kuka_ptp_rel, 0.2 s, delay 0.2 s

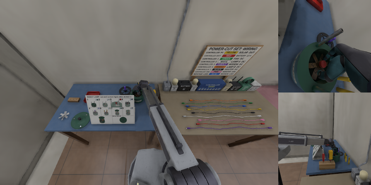R joints -29 80 177 17 -52 -52, 661 390 87, 12 -16 -98, 33 94 -12, 20, tips 16 20 122, 15 74 123, 6 36 87, -8 31 78, -18 32 70. Torso joints 717. Base. Camera 29 192 893, 62 17 -77, 27 -96 0

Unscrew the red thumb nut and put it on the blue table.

PTP_REL {A1 -2.90, A2 0.05, A3 4.7, A4 -15.85, A5 -3.79, A6 30.18}
GRIP(19.8)
